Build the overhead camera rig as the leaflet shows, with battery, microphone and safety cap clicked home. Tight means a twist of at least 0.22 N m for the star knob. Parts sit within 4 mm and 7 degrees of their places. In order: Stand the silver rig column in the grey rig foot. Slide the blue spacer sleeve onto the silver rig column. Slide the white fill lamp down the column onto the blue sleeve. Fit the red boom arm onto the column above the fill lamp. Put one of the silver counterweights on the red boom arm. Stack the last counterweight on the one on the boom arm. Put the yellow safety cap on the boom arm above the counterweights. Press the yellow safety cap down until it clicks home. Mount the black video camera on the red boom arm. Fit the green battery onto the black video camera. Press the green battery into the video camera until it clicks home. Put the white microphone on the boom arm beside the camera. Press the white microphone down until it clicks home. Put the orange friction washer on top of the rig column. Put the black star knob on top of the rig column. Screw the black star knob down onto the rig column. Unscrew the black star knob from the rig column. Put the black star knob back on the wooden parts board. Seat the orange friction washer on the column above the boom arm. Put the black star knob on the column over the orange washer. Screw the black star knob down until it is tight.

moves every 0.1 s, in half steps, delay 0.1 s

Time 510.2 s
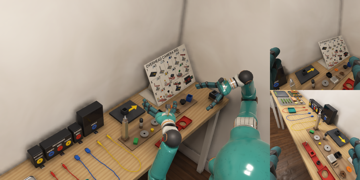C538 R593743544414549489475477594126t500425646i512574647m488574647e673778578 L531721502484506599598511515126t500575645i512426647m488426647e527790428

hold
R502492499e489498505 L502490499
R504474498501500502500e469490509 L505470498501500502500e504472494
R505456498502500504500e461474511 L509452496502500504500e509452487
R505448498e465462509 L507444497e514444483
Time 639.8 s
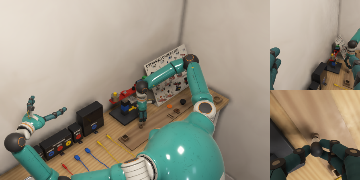C538 R511800562500600500526500403013t500485645i512516647m488513646e578716583 L407707480526506596596511474126t500575645i512426647m488426647e426770421

R494408525498484501500t500513495i500488496
R487412545498480501500t500514494i500487495m500490496
R482424567499478503500t500515493i500486495m500489495
R477432580499476503500e499486494
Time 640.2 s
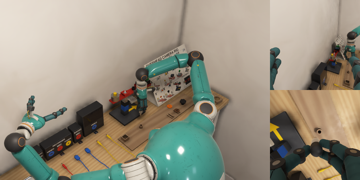C538 R510781567499600499537500407013t500485645i512516647m488513646e582709581 L407707480526506596596511474126t500575645i512426647m488426647e426770421

R477436585498476501500
R476438583498476501500
R476440583499476503500
R477438585501476502500
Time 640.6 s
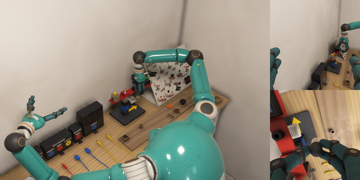C538 R505766585498600497553499415012t500485645i512516647m488513646e580708580 L407707480526507596596511474126t500575645i512426647m488426647e427770421

R476438583501476502500
R481462565501480502500
R488498542501484502500
R495516522500490500500
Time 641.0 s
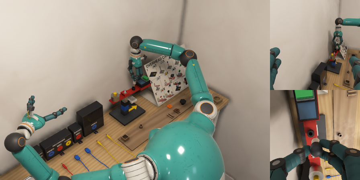C538 R500754601496600496567500425012t500485645i512516647m488513646e571707579 L407707480526507596596511474126t500575645i512426647m488426647e427770421

R498510510
hold
hold
hold
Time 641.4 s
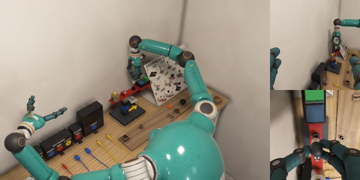C538 R499756605496600496570499428012t500485645i512516647m488513646e570709579 L407707480526507596596511474126t500575645i512426647m488426647e427770421

R499510498501500497500
R499518498500500496500
R499518498498500496500
R500514500
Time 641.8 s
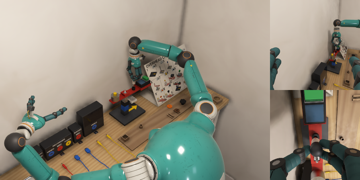C538 R499758604498600496570498429012t500485645i512516647m488513646e569710579 L407707480526507596596511474126t500575645i512426647m488426647e427770421

R500514500
R500514500
R499514498
R499514498
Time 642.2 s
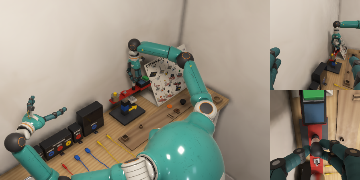C538 R499762604499600495570498428012t500485645i512516647m488513646e569711580 L407707480526507596596511474126t500575645i512426647m488426647e427770421

R500508500
hold
R500500500
hold
Rt500511495i500489496m500492497
Rt500504499i500496499m500497499
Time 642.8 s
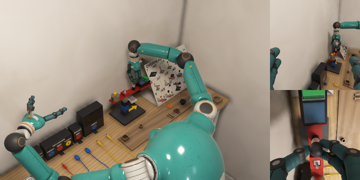C538 R499763604499600495570498428012t500485645i512516647m488513646e569712580 L407707480526507596596511474126t500575645i512426647m488426647e427770421

Rt500499500i500501500m500501500
Rt500498500i500502500m500502500
Rt500497500i500503500m500503500
Rt500496500i500504500m500504500
Rt500494500i500505500m500507500
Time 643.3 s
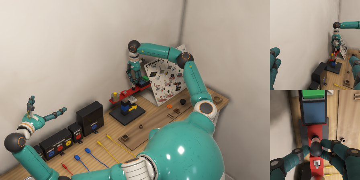C538 R499763604499600495570498428019t500482645i512519647m488516646e569712580 L407707480526507596596511474126t500575645i512426647m488426647e427770421

Ri500503500
hold
hold
hold
hold
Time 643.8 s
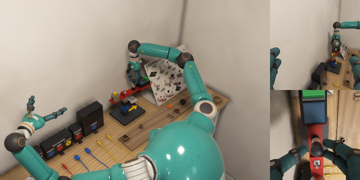C538 R499763604499600495570498428029t500476645i512522647m488522646e569712580 L407707480526507596596511474126t500575645i512426647m488426647e427770421

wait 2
R500498500
R501482502
R501464502
R506458495
R514466487
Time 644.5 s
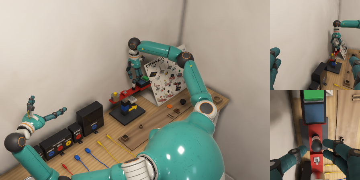C538 R499760604498600495570498428029t500476645i512522647m488522646e569710580 L407707480526507596596511474126t500575645i512426647m488426647e427770421

R523480483
R526492480
R518506486
R505516496e509498500
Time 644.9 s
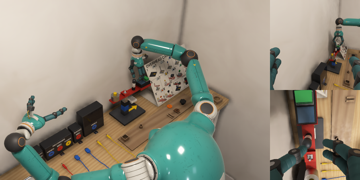C538 R503755601499600496570498428029t500476645i512522647m488522646e574708580 L407707480526506596596511474126t500575645i512426647m488426647e427770421

R500520500
R501518502
R503524501
R503530501
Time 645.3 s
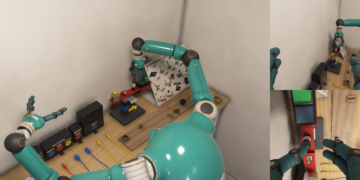C538 R504757600498600496570499428028t500478644i512522647m488522646e575708580 L407707479526506596596511474126t500575645i512426647m488426647e427770421

R503536501
R503540501t500497502
Rt500495503
R504534498t500494504
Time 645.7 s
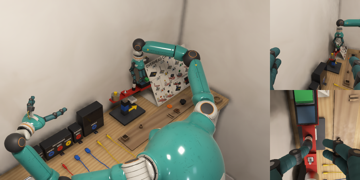C538 R504758601496600498569501428025t500480642i512522647m488522646e577708580 L408708479526507596596511474126t500575645i512426647m488426647e427770421

Rt500493505
Rt500492505
R503532497t500491506
R503526497t500490506
R500516496t500489505
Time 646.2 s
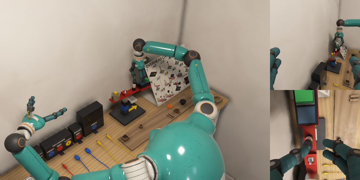C538 R504758601495600498569502428025t500480643i512522647m488522646e577708580 L408708479526507596596511474126t500575645i512426647m488426647e427770421

R498510496
R497504497t500490503
R497498497
R499488498
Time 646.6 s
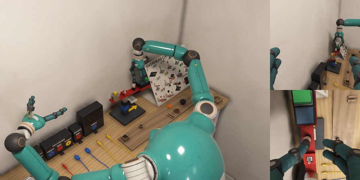C538 R504757600497600497570500428031t500474647i512522647m488522646e576708580 L408708480526507596596511474126t500575645i512426647m488426647e427770421

R500472500t500498500
R500462500t500504498
R498462501t500507497
R498468501
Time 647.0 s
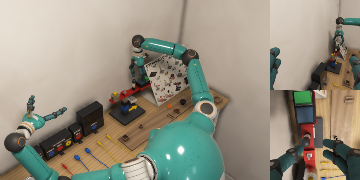C538 R504753600498600496570498428036t500469648i512522647m488522646e574706579 L408707479526506596596512474126t500575645i512426647m488426647e426770421

R498482501
R501494502
Rt500501500
hold
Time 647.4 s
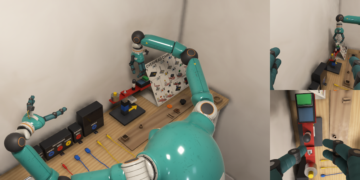C538 R504747600498600495570498429030t500476646i512522647m488522646e573704578 L407707479526506596596511474126t500575645i512426647m488426647e427770421

hold
hold
R500504500
R500506500
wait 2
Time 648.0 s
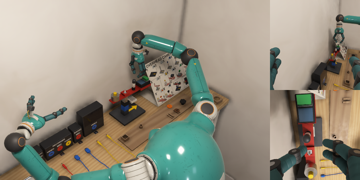C538 R504747600498600495570498429029t500476646i512522647m488522646e573705578 L407707480526506596596511474126t500575645i512426647m488426647e427770421

hold
Rt500498501i500503500m500503501
Rt500485504i500515503m500515504
Rt500471504i500533503m500532504
Rt500459500i500543500m500539501
Rt500464496i500536496m500537496
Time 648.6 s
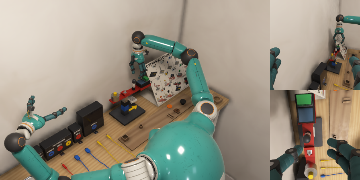C538 R504747600499600495570498429058t500462649i512537650m488537650e573705578 L407707480526506596596511474126t500575645i512426647m488426647e427770421

Rt500477496
Rt500489497
Ri500504499
hold
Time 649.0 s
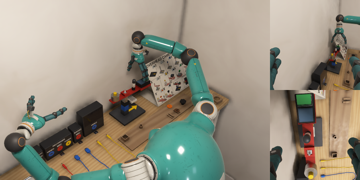C538 R504747600499600495570498429126t500427646i512572647m488572647e573705578 L407707480526506596596511474126t500575645i512426647m488426647e427770421

R512502503503504501500t500508500i500491500m500492500
R536502508506512504500t500512500i500487500m500488500
R562508512510522507500t500511500i500489500m500489500
R584520515512532508500t500508499i500489499m500489499
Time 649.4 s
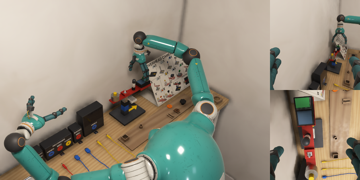C538 R507748601497600498567500426116t500433646i512565647m488566647e578704579 L407707480526506596596511474126t500575645i512426647m488426647e427770421

R591538516511538506500t500507500i500489500m500489500
R586556516506540504500t500506500i500488500m500489500
R577570516500538500500t500506500i500487499m500488500e576516492
R570578515497536497500t500507499i500488494m500488495e560520493
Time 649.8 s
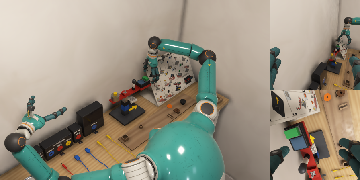C538 R526755605493600507544509411093t500442646i512552647m488552647e600707579 L408707480526506596596511474126t500575645i512426647m488426647e427770421

R566580514495536498500t500508500i500488489m500488491e550524495
R565582513495536498500t500508500i500488486m500487485
R565584513495536498500t500509496i500496493m500495492
R565584513495536498500t500509492i500496494m500497493
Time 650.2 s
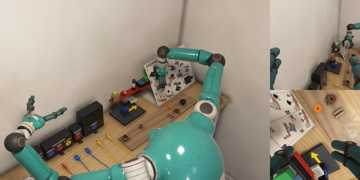C538 R541773608496600505518506402067t500451646i512535636m488535637e612712578 L407707480526506596596511474126t500575645i512426647m488426647e427770421

R565584513495536498500t500510489m500498497
R560584512497534497500t500510489i500501500m500500499
R548584509497530497500t500512496i500495498m500494498
R536586506497526497500t500497502i500499500m500499500
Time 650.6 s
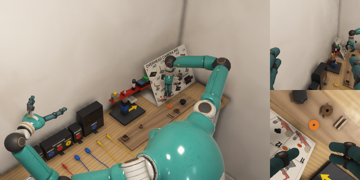C538 R555792611499600502491502400050t500465635i512531631m488532631e619717576 L407707480526507596596511474126t500575645i512426647m488426647e427770421

R521578504499520498500t500499498i500500499
R510562502500514500500t500504497i500497499m500497499
R503538501500508500500t500500497i500501500m500501500
R500516500t500500498
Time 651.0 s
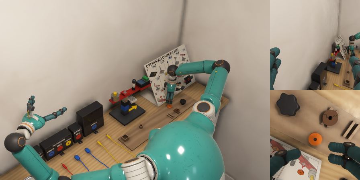C538 R560808612500600500475500403045t500468632i512530630m488530631e619721578 L407707480526507596596511474126t500575645i512426647m488426647e427770421

hold
R500500500
Rt500500499
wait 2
R500496500
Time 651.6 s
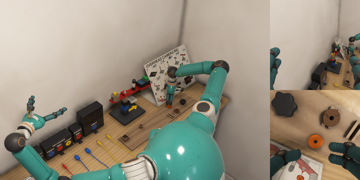C538 R560810612501600500474500403046t500468630i512530630m488531631e619722578 L407707480526507596596511474126t500575645i512426647m488426647e427770421

hold
hold
hold
R500518500e493498503
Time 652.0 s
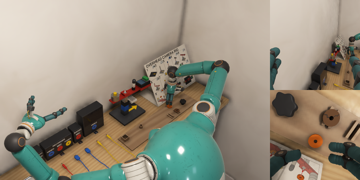C538 R560810612501600500474500403046t500468630i512530630m488531631e619722578 L407707480526507596596511474126t500575645i512426647m488426647e427770421

R502538499
R502546499
R502544499499502503500
R500538500
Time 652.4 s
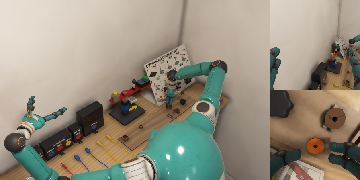C538 R560816612501600500474500403046t500468630i512530630m488531631e617723579 L407707480526507596596511474126t500575645i512426647m488426647e426770421

R500528500500500500500
R500514500
hold
Rt500506500i500496500m500496500
